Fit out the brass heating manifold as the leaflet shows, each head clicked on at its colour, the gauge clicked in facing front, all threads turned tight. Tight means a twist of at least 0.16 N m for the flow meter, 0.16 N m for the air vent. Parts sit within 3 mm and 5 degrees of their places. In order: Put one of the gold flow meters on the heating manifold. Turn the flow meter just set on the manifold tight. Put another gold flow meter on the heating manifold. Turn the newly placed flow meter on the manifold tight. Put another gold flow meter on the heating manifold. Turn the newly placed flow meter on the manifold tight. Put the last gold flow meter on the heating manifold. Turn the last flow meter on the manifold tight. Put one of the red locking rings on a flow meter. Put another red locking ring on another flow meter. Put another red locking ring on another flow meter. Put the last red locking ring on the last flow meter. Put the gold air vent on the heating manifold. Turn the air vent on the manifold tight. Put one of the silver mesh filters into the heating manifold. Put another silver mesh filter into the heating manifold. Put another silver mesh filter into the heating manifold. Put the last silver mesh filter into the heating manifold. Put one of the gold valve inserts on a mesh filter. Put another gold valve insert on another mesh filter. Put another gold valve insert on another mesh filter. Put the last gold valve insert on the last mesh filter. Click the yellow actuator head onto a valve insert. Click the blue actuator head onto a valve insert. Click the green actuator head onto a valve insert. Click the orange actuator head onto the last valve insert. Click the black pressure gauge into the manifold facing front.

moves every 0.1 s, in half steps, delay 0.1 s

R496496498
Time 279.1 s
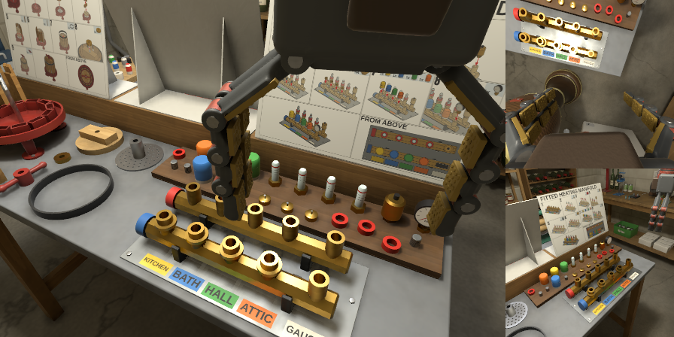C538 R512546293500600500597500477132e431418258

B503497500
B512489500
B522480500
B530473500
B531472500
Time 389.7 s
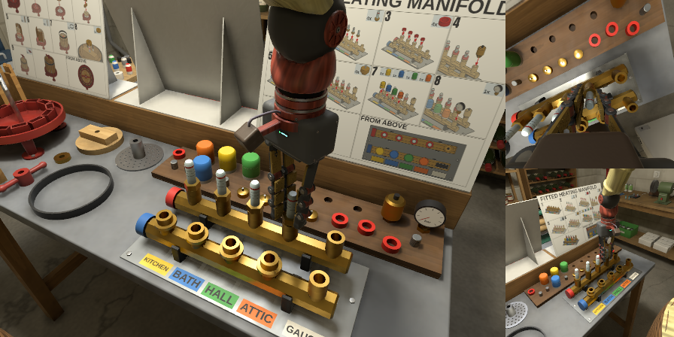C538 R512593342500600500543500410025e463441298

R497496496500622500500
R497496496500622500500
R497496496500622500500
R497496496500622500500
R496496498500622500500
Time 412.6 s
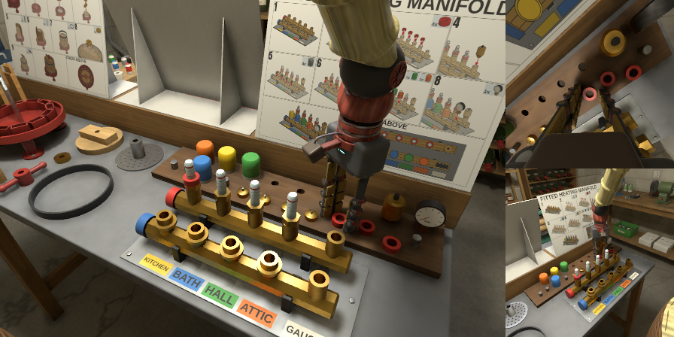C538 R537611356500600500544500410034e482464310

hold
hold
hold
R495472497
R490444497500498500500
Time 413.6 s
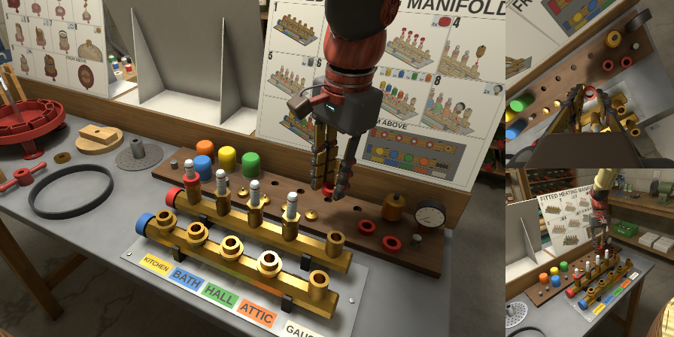C538 R527587356501600501554500416027e468445304

R402436501497468501500
R393448501499466502500
R389460499499464502500
R385472499498464504500
R386484500498462504500
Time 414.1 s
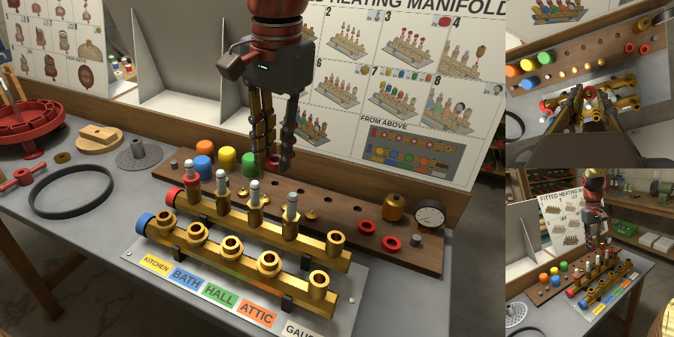C538 R500575357501600500576499435027e450432299

R400498500499464502500
R420508499499470502500
R452512499501484503500
R479512498501494503500
R495508497
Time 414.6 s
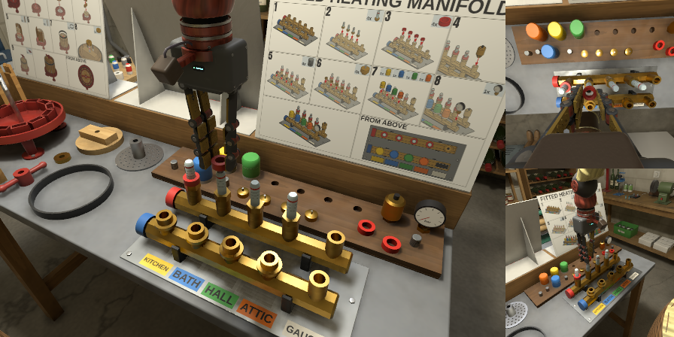C538 R483577357500600500588500452027e443430298

hold
R498498499
hold
hold
hold
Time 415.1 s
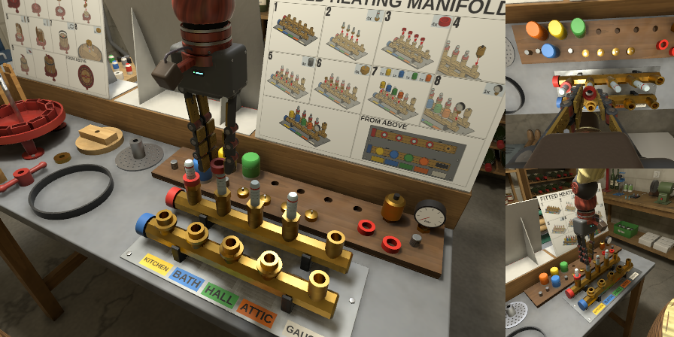C538 R483578357500600500588500452027e443430298

hold
hold
R499498497
R502498496
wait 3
R498498499
R499502497
R499508497
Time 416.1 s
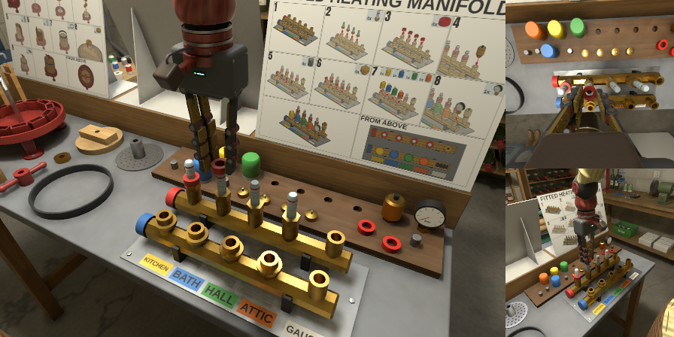C538 R484578357500600500588500452027e443430298

R499510497
R499508497
R499508497
R499510497
R499510497
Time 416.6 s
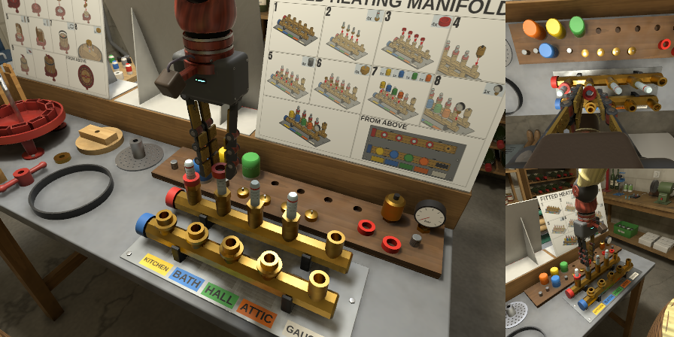C538 R484581357500600500588500452027e444432300

R499508497
R499508497
R499508497
R499508497
R499508497
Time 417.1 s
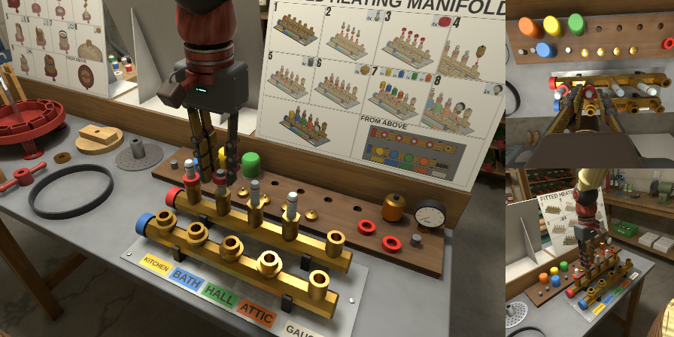C538 R484584357500600500588500452027e445433301

R499508497
R499508497
R499508497
R499508497
R499508497
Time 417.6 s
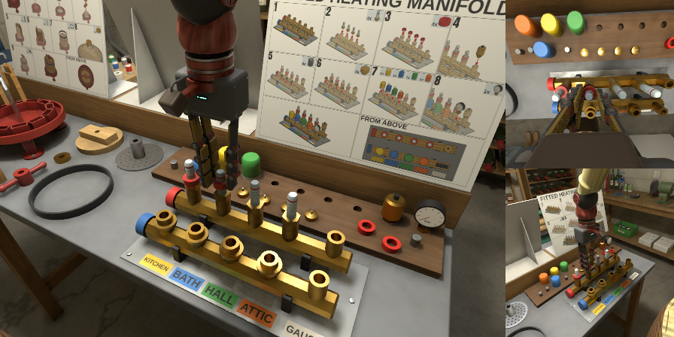C538 R484587357500600500588500452027e446435303

R499508497
R499510497
R499510497
R499508497
R499506497500500500512
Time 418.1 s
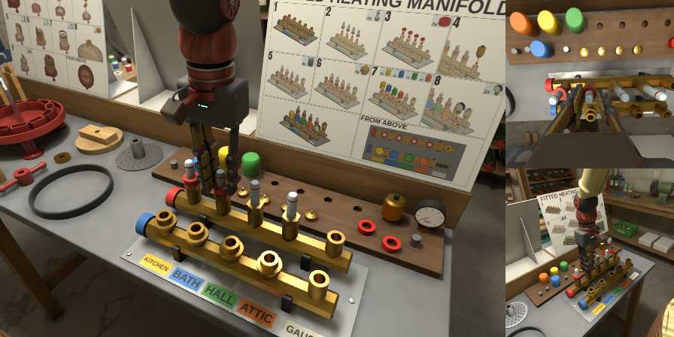C538 R484590357500600500588500452027e447436304

hold
hold
hold
hold
hold
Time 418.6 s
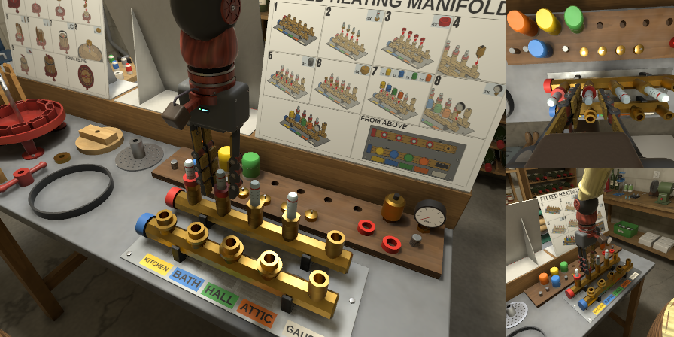C538 R484591357500600500588500452040e448437304

hold
hold
R498470499
R503444499
R519416498
R539410493500498500500
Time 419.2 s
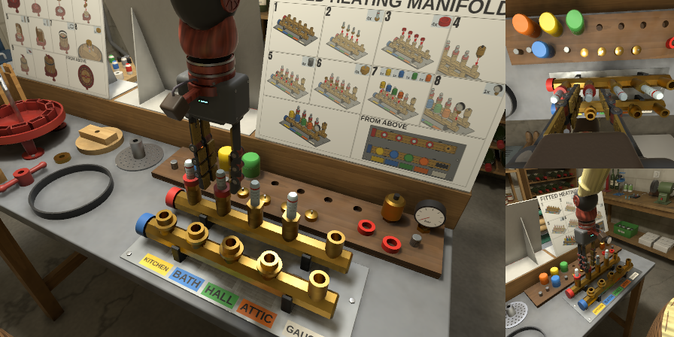C538 R484584357500600500588500452039e445432300

R572432493
R597468492500496500500
R612506490498496499500
R616524490498496499500
R610540489498496499500
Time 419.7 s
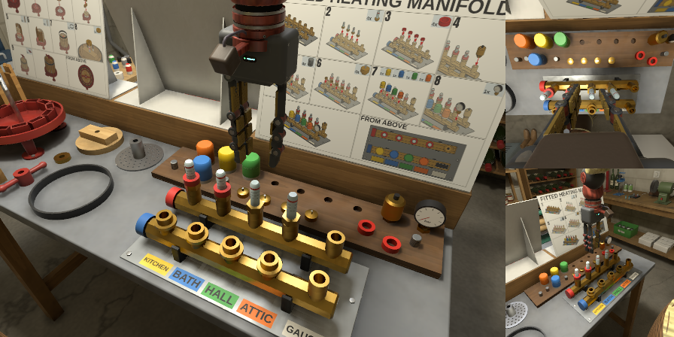C538 R503574355500600501589501454039e452432298

R605546489501496498500
R599552488501496498500
R597556488502496496500
R597562489500496496500
R592566489500496496500
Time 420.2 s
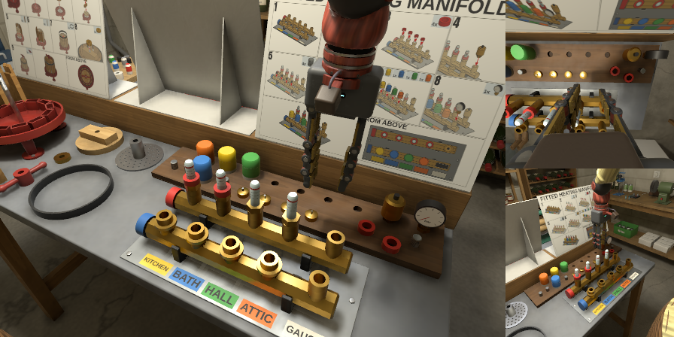C538 R533588353499600500591501458039e474449303

R579560494501496498500
R561552494
R536534495
R513520495
R503506499
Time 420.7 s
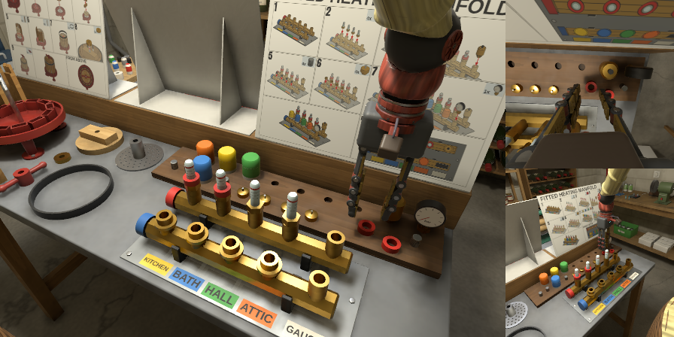C538 R549602351499600500591501460039e485461305

hold
hold
hold
R498512499
R498526499
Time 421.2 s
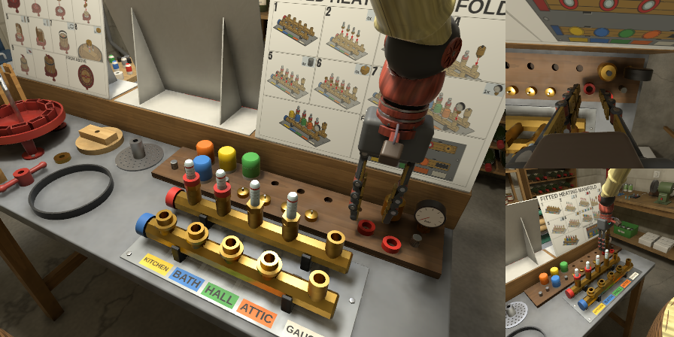C538 R549603351499600500592501460039e485462305

R496536498
R498530499501500498478
R497522496
R497512496
R498502499
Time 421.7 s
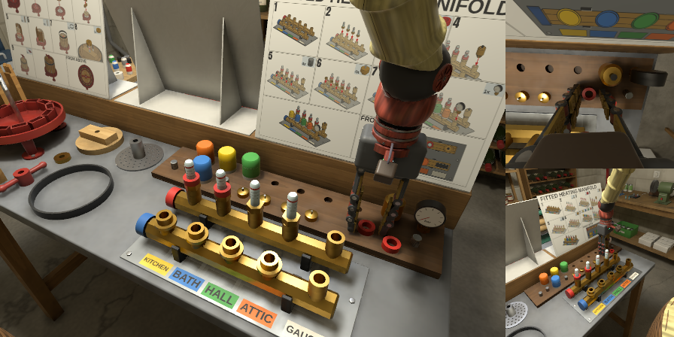C538 R549611351500600500592500460039e488467307

hold
hold
hold
hold
hold
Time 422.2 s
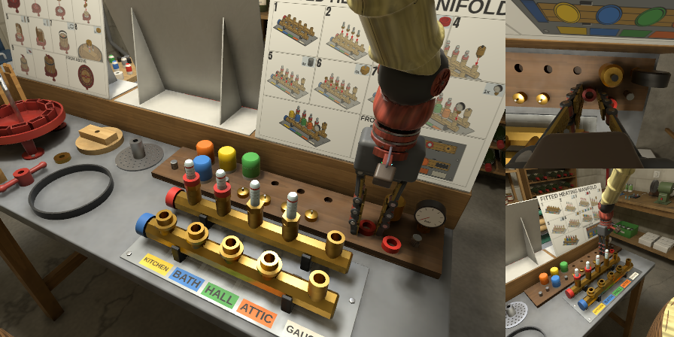C538 R549612351500600500592500460027e488467307

hold
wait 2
R496496498
hold
R496494498
hold
